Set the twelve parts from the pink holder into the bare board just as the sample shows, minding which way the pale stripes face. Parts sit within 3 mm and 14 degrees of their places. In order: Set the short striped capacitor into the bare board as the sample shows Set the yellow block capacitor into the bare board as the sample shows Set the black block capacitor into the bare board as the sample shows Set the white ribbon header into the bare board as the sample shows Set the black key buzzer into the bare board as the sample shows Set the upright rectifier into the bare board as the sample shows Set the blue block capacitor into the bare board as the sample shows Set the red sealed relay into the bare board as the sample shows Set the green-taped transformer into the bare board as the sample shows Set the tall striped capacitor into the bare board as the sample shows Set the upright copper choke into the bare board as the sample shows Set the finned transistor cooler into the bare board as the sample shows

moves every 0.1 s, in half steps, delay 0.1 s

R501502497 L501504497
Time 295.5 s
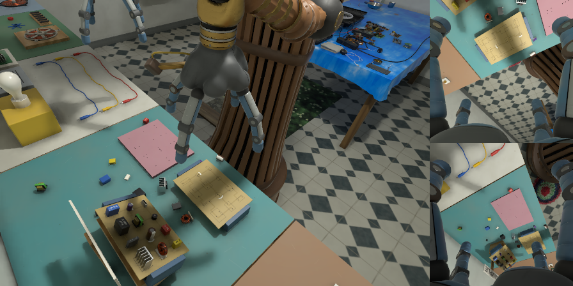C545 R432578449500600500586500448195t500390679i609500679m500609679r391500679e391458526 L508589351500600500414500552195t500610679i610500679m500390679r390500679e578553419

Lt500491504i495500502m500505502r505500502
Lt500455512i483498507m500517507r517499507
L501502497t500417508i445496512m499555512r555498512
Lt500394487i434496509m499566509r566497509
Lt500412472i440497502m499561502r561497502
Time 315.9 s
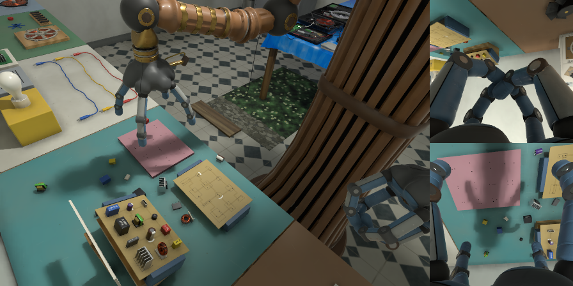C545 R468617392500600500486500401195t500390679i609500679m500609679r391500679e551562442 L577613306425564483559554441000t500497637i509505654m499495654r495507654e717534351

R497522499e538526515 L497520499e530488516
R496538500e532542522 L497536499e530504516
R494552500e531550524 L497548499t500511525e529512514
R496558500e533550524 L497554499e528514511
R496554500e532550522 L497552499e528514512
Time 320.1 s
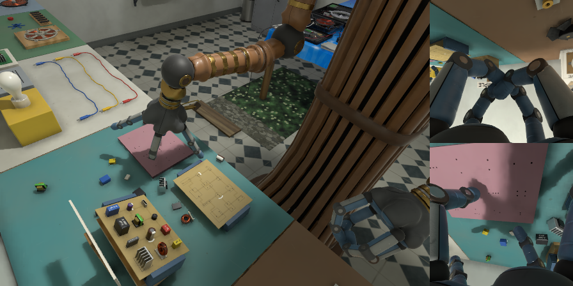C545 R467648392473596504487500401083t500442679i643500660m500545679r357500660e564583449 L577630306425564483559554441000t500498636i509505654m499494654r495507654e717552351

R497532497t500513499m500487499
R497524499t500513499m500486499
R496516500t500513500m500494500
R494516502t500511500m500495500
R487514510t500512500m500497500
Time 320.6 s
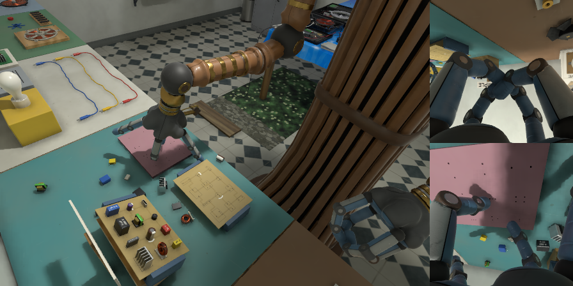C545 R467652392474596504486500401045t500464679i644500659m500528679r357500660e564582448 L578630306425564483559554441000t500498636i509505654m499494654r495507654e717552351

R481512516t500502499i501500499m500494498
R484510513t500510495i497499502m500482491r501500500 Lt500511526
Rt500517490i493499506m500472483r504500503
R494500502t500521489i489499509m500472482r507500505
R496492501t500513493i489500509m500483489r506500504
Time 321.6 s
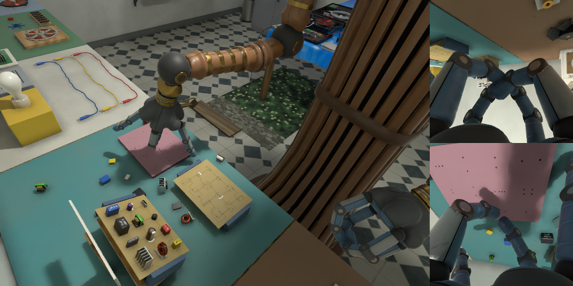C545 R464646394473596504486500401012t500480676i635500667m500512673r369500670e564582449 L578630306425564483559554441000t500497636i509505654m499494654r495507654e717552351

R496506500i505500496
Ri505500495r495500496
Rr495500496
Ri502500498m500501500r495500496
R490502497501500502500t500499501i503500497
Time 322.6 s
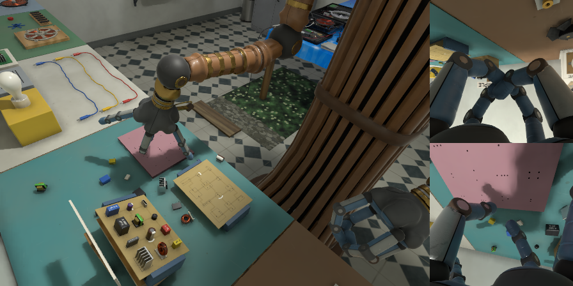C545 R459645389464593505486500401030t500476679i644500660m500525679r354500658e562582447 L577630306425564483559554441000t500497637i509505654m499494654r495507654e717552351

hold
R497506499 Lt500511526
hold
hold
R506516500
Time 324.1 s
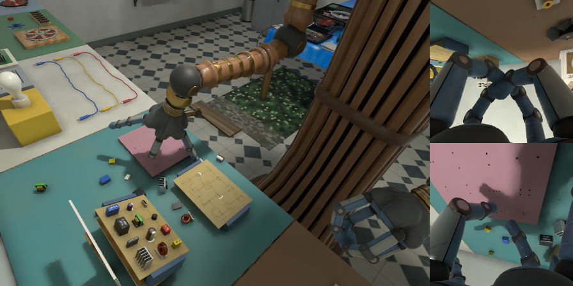C545 R465650391463593505486500401030t500476679i645500659m500525679r354500658e567583450 L577630306425564483559554441000t500498636i509505654m499494654r495507654e717552351

R511506513
R511506513
R511506513
R505504507 Lt500511526
Lt500511525
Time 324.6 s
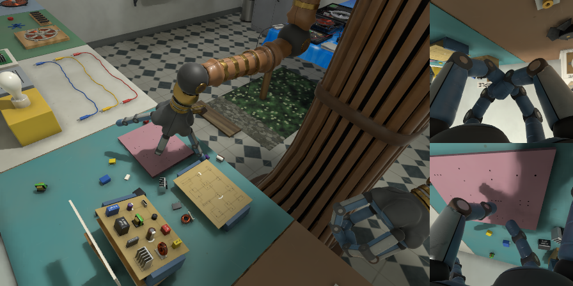C545 R469650395463593505486500401030t500476679i645500659m500525679r354500658e571583454 L577630306425564483559554441000t500497637i509505654m499494654r495507654e717552351

R497498499
R497490499
R496476500 Lt500512526
R496468501
R498480501 Lt500512526
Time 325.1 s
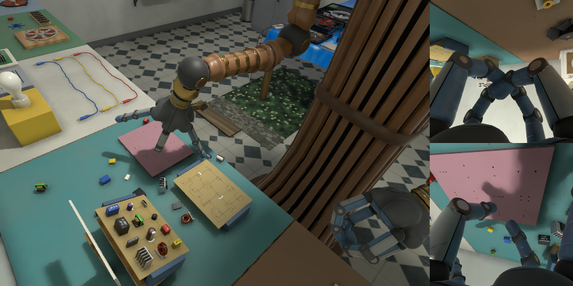C545 R469645395463593505486500401030t500476679i645500659m500525679r354500658e571583455 L577630306425564483559554441000t500497637i509506653m499495654r495507654e717552351

hold
hold
Lt500511526
Rt500499500m500501500 Lt500511525
Rt500487504m500512504 Lt500511526
Rt500461508m500540508 Lt500511525
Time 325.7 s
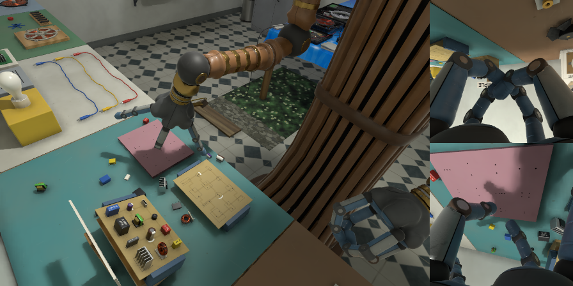C545 R469643395463593505486500401031t500475679i645500659m500525679r354500658e571583454 L577630306425564483559554441000t500498636i509505653m499494654r495507654e717552351

Rt500443505m500564504 Lt500511526
Rt500439498m500566497 Lt500511525
Rt500455493m500548492 Lt500511526
Rt500473493 Lt500511525
Lt500511526
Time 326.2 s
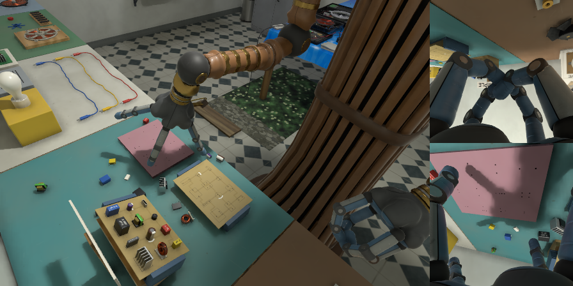C545 R469643395463593505486500401189t500396682i645500659m500604681r354500658e571583454 L577630306425564483559554441000t500498636i509505653m499494654r495507654e717552351

Rt500495498 Lt500511525
Lt500511526
R500504500499502498500t500508500i501500499m500498500 Lt500511525
R522500500493512494500t500514500m500492500
R549496500485524489500t500512500m500489500 Lt500511526
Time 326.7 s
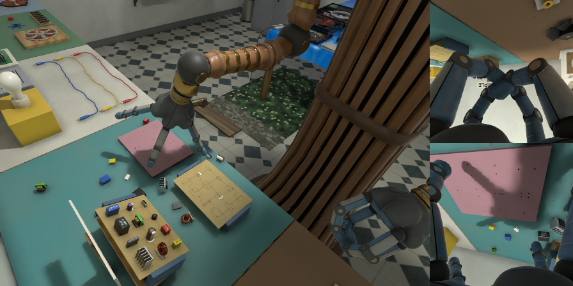C545 R470643395464593505484499401194t500394679i644500659m500608679r354500658e571583454 L577630306425564483559554441000t500497636i509506653m499495654r495507654e717552351

R575496501479536485500t500508499i502500498m500490499
R592498499477544479500t500505499m500490499
R596510499478546476500t500505500m500489500 Lt500512526
R592526500480544476500t500506500m500488500
R577540500485538478500t500507500m500488500
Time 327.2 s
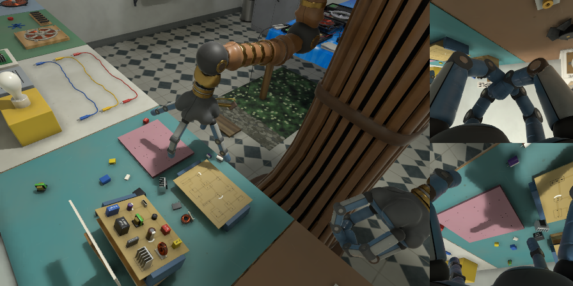C545 R495643395480598496448486416162t500408679i643500660m500590679r354500658e581583462 L578630306425564483559554441000t500497636i509505653m499495654r495507654e717552351

R558546499489528483500t500507500m500488500 Lt500511526
R540542497493520488500t500507500m500488500 Lt500511525
R528534500494514491500t500507500m500488500 Lt500511526
R514520499496506495500t500508500m500488500 Lt500511525
R503508501499502496500t500509500m500488500 Lt500511526
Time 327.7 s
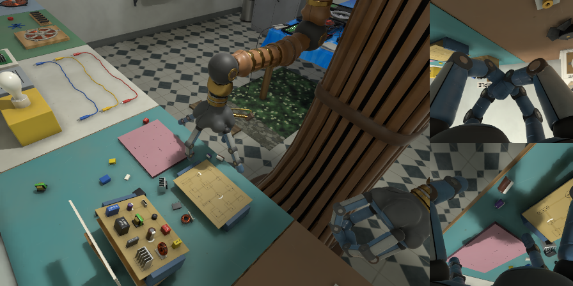C545 R508652395490599491429487431132t500419679i643500660m500571679r354500658e588582466 L577630306425564483559554441000t500498636i508505653m499494654r495507654e717552351

R498506501t500509500m500488500 Lt500511525
Rt500508500m500488500 Lt500511526
Rt500511500m500488500 Lt500511525
Rt500512500m500488500 Lt500511526
Rt500512500m500488495 Lt500511525
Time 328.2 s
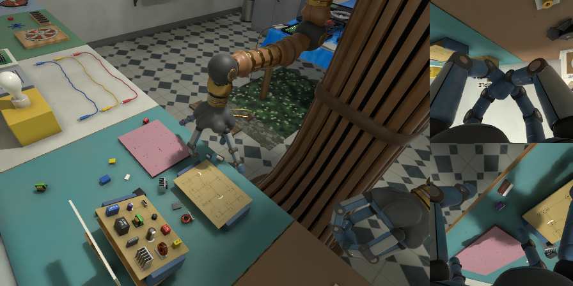C545 R509652395492599491428488431098t500435679i643500660m500552679r354500658e588582466 L577630306425564483559554441000t500498636i508505653m499494654r495507654e717552351

Rt500512500m500488490 Lt500511526
Rt500512500m500489488 Lt500511525
Rt500512497m500488489
Rt500512492m500489494 Lt500511526
Rt500510489m500490497
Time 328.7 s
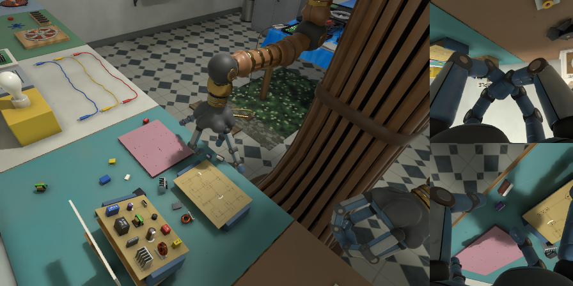C545 R509652395492599491428488431058t500455677i643500660m500533665r354500658e588582466 L577630306425564483559554441000t500497636i509506653m499495654r495507654e717552351

Rt500512488 Lt500512526
Rt500511492m500494499
Rt500508496
Rt500505499m500497500
Rt500504500 Lt500511526
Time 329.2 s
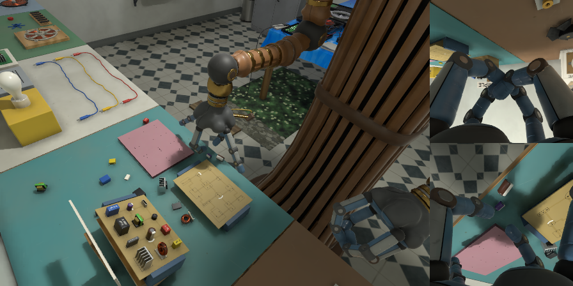C545 R509652395492599491428488431031t500472663i643500660m500523663r354500658e588582466 L577630306425564483559554441000t500498636i508505653m499495654r495507654e717552351

Rt500504500
Rt500502500 Lt500511525
Rt500503498i502500498m500496498r501500501 Lt500511526
Rt500502500i503500497m500499500r500500499 Lt500511525
Rt500502499i503500498m500498499r501500500 Lt500511526
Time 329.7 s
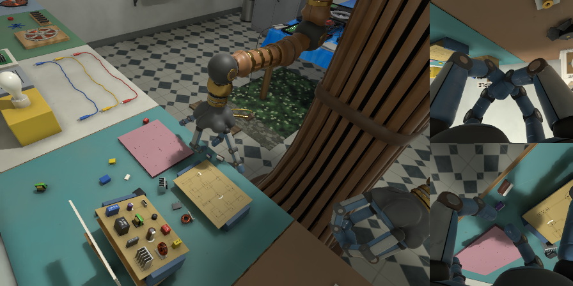C545 R509652395492599491428488431024t500477662i643500661m500520662r354500658e588582466 L577630306425564483559554441000t500498636i508505653m499494654r495507654e717552351

Rt500501501i505500496m500502501r499500499 Lt500511525
Ri503500497 Lt500511526
Ri501500499 Lt500511525
R498516501i501500499 Lt500511526
R498538501 Lt500511525
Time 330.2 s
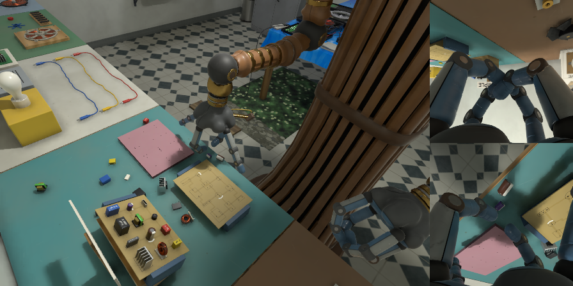C545 R509652395491599491428488431024t500478663i644500659m500522663r354500657e588582466 L577630306425564483559554441000t500498636i508505653m499495654r495507654e717552351

R498552501501500502500 Lt500511526
R498548501i502500498
R498536501
hold
Lt500512526
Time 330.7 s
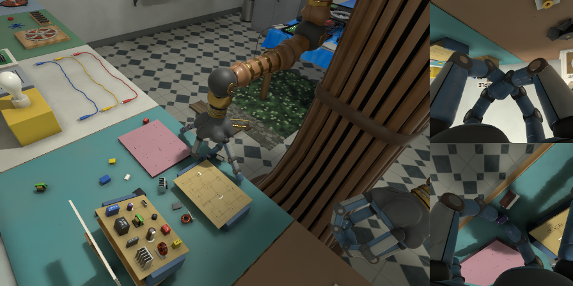C545 R509662395491599492428488431024t500478663i644500659m500522663r354500657e588582466 L577630306425564483559554441000t500497637i509506653m499495654r495507654e717552351

hold
R498506501
hold
Lt500511526
hold
R498506501 Lt500511525
Lt500511526
Lt500511525
Lt500511526
Rt500503500i502500498m500498500 Lt500511525
Rt500505500m500495500 Lt500511526
Rt500505500m500495500 Lt500511525
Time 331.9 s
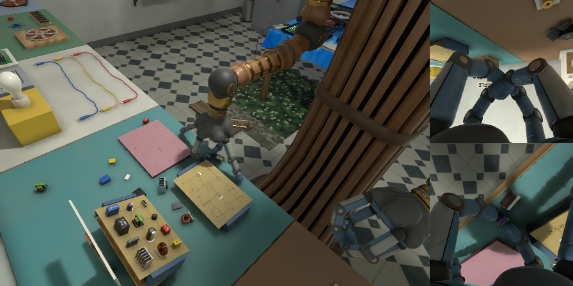C545 R509663395491599491428487431023t500479663i644500659m500521663r354500657e588582466 L577630306425564483559554441000t500498636i508505653m498495654r494507654e717552351

Rt500505500m500495500 Lt500511526
Rt500505500m500495500 Lt500511525
Rt500505500m500495500 Lt500511526
Rt500505500m500495500
Rt500501499m500498499
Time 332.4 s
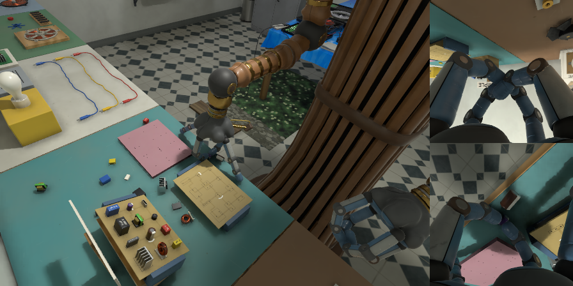C545 R509663395491599492428487431007t500487663i643500660m500514664r354500657e588582466 L577630306425564483559554441000t500497636i508506653m498495654r495507654e717552351

Rt500502497i501500499m500495495r503500503
Rt500503496i498500502m500494494r507500506 Lt500512526
Rt500504497i496500503m500494496r507500506
Ri495500504r508500506
Rt500505497i495500504m500493495r508500506
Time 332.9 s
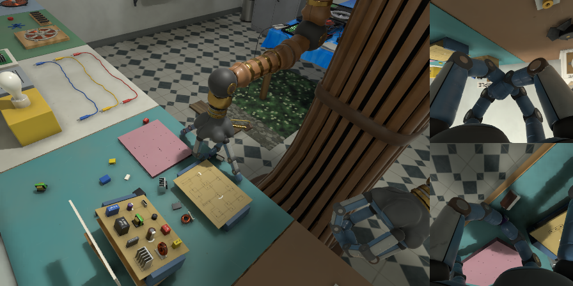C545 R509663395491599492428487431006t500488663i640500663m500513663r359500662e588582466 L577630306425564483559554441000t500497636i509506653m499495654r495507653e717552351

Ri497500502m500492495r508500506 Lt500511526
Rt500506496i497500502m500491494r508500505
R498504501i496500503r508500505 Lt500511525
R498498501i494500504r508500505 Lt500511526
R496490501499498498500r508500505 Lt500511525
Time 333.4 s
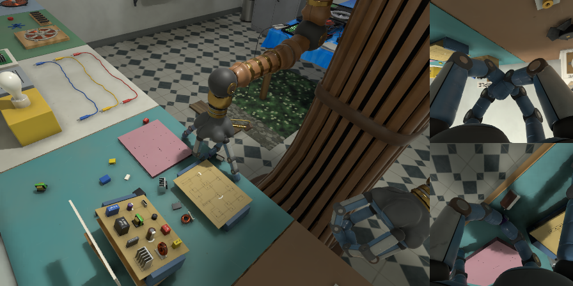C545 R509662395490599492428487431006t500488663i633500668m500513663r370500670e588582466 L577630306425564483559554441000t500498636i508505653m498494654r494507654e717552351

R486478514500488500500i498500501r507500504 Lt500511526
R472466532500476500500i497500501r505500502 Lt500511525
R452468558502460499500i497500502 Lt500511526
R434474579503446501500i495500503r504500501 Lt500511525
R427486589501440504500i495500503r504500502 Lt500511526
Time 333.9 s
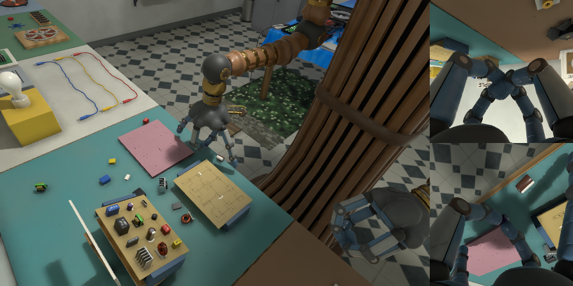C545 R503654402492599490443488419006t500488663i626500672m500513663r380500675e588582467 L578630306425564483559554441000t500498636i508505653m498495654r494507654e717552351

R427498589501438504500i498500501
R429502588501438504500i499500500
R429504588501440504500 L497504499
R429506588500440506500i498500501
R431506587500440506500i496500502
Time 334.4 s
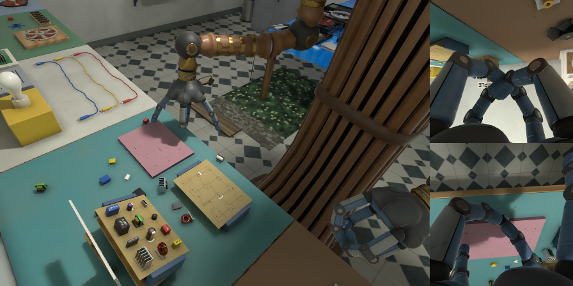C545 R484652427496599487498486401006t500488663i622500674m500513663r384500677e581583466 L577630306425564483559554441000t500497636i508506653m498495654r494507654e717552351

R432506585500442506500 Lt500512526
R433512582501446508500
R436520579501448508500
R443530569500454506500
R453538557500462506500 Lt500511526
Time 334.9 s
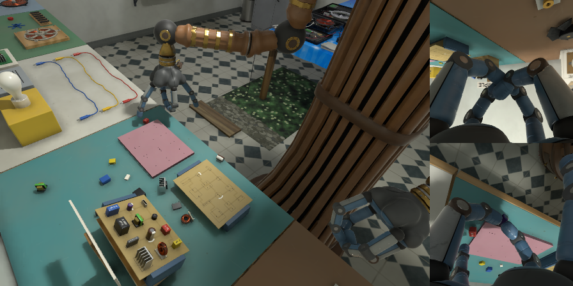C545 R466654450499599483552486416006t500488663i619500676m500513663r384500677e567583459 L577630306425564483559554441000t500498636i508506653m498495654r494507653e717552351

R470540538502476506500
R485538517503490503500 Lt500511525
R494526507 Lt500511526
Ri498500500m500492494 Lt500511525
Lt500511526
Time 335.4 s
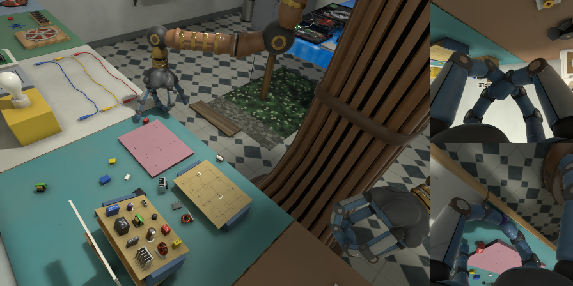C545 R460662458500598482568487428006t500488663i619500676m500513663r384500677e558582454 L577630306425564483559554441000t500498636i508506653m498495654r494507653e717552351

Ri498500501
R496506500
hold
R496506500
R496504500
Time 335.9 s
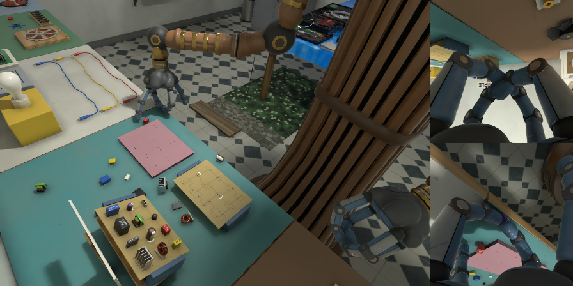C545 R460662458499599483568488428006t500488663i616500677m500513663r384500677e558582454 L577630306425564483559554441000t500497636i508506653m498495654r494507654e717552351

R496504500
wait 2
Rt500503497m500495497
Rt500501500m500499500 Lt500512526
Rt500499500m500501500
Rt500498500m500502500
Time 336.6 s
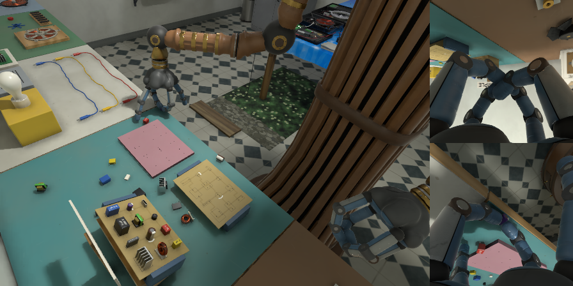C545 R459662458499599483568488428006t500488663i616500677m500513664r384500677e558582454 L577630306425564483559554441000t500497636i508506653m498495654r494508653e717552351

Rt500497500m500503500
Rt500494500i511500494m500506500r489500494 Lt500511526
Rt500491500i517500491m500508500r483500491
Ri521500487r480500488
Ri516500489m500504500r484500489
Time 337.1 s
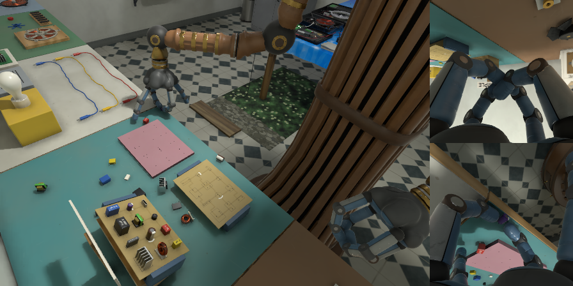C545 R460662458499599483568488428022t500479663i629500671m500520663r371500670e558582454 L577630306425564483559554441000t500498636i508506653m498495654r494507653e717552351

Ri512500490r487500490
R496492501i508500493r491500493
R496466501500502500500i505500495
R498454501501516497500r498500498
R499462503501542491500i502500499
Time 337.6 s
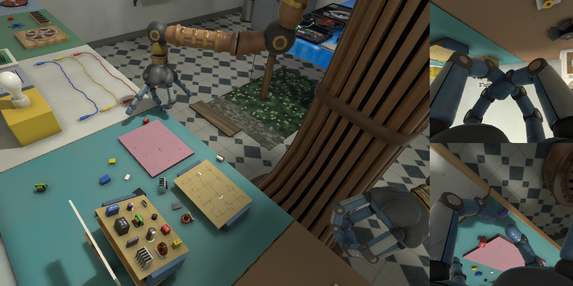C545 R459656458498599483566488426026t500477663i644500658m500523663r355500658e559582455 L577630306425564483559554441000t500498636i508506653m498495654r494507653e717552351

R499478503500562489500i501500500
R498492501500570489500r497500497
R500500500502572489500 Lt500511526
R499502503502572489500
R499504503500572489500
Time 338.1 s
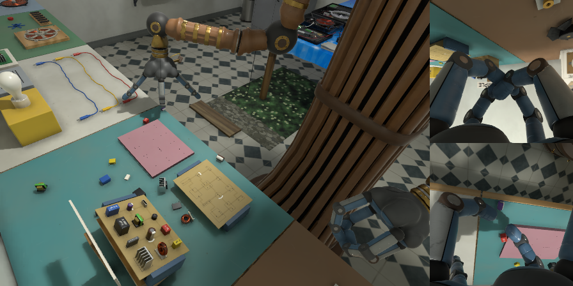C545 R460651459498599485510486402026t500477663i646500658m500523663r357500660e560582455 L577630306425564483559554441000t500497636i508506653m498495654r494507653e717552351

R499504503501572491500
R501502502501572491500 Lt500512526
R501502502501572491500
R499502503501572491500 Lt500512526
R499502503499572492500
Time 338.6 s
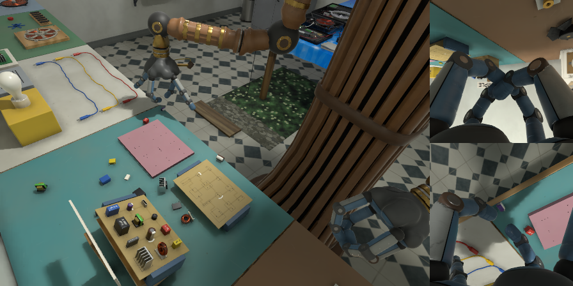C545 R461650459497599488442488419026t500477663i646500658m500523663r357500660e562583456 L577630306425564483559554441000t500497636i508506653m498495654r494507653e717552351

R499504503500572494500 Lt500511526
R501504502500572494500
R500502500500572494500
R499502503500572494500
R499502503500574494500
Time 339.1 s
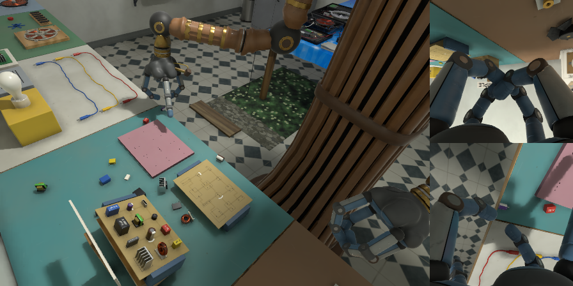C545 R461650460495599490403493477026t500477663i646500658m500523663r357500660e564583457 L577630306425564483559554441000t500498636i508506653m498495654r494507653e717552351

R499504503498574494500
R499504503498572494500
R501502502499572496500
R501504502495570498500
R503508503488568503500
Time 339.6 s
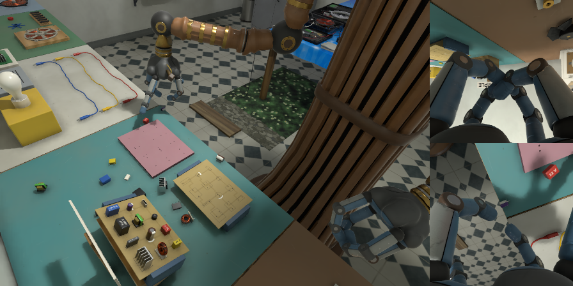C545 R462649461494600493411498546026t500477663i646500658m500523663r357500660e565583458 L577630306425564483559554441000t500498636i508506653m498495654r494507653e717552351

R504512505481556512500
R507518506475532523500e604498562 Lt500511526
R509522505470512529500
R509522507468502534500i500500499
R509524505468500534500 Lt500512526
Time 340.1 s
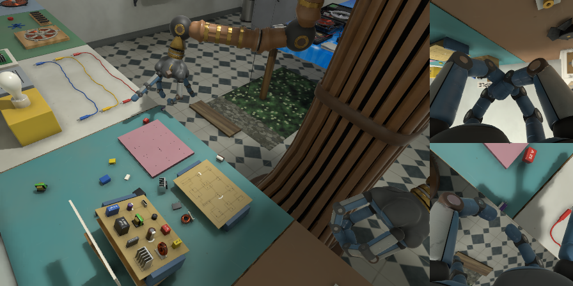C545 R464652461473593476433500574026t500477663i645500658m500523663r357500660e579583466 L577630306425564483559554441000t500497636i508506653m498495654r494507653e717552351

R509524505470500533500i501500499
R507522506474498532500 Lt500512526
R507520506477498528500
R506518504479500523500
R504514505486500518500 Lt500511526
